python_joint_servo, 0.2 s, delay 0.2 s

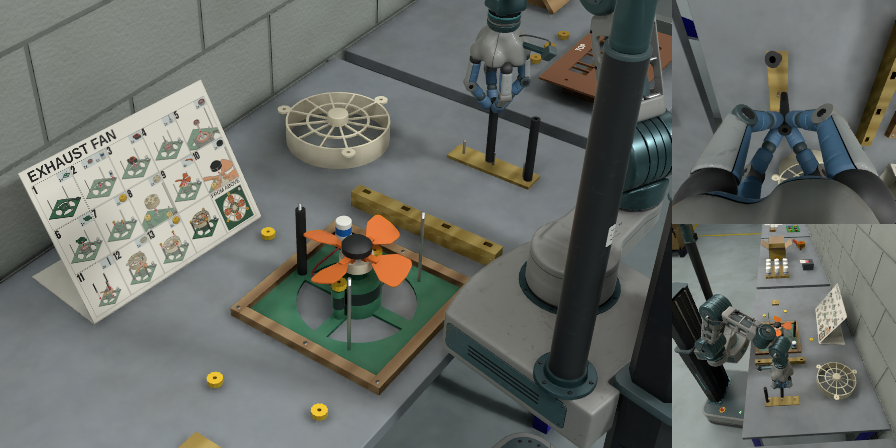R joints 82 -66 17 101 0 62 -72, 453 -267 964, 0 0 -100, 56 83 0, 10, tips 0 -14 156, 16 0 156, 0 15 156, -13 0 157. Torso joints 577. Base. Camera -609 1089 2024, 58 -52 -63, -67 -74 0
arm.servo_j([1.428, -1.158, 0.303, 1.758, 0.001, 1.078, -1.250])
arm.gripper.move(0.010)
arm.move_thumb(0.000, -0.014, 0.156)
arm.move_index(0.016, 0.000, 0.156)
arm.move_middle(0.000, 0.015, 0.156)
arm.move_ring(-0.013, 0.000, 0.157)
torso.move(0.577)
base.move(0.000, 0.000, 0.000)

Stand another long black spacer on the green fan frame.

arm.servo_j([1.390, -1.217, 0.148, 1.801, 0.002, 1.192, -1.154])
arm.gripper.move(0.000)
arm.move_thumb(0.000, 0.001, 0.148)
arm.move_index(-0.008, 0.000, 0.142)
arm.move_middle(0.000, -0.009, 0.141)
arm.move_ring(0.012, 0.000, 0.141)
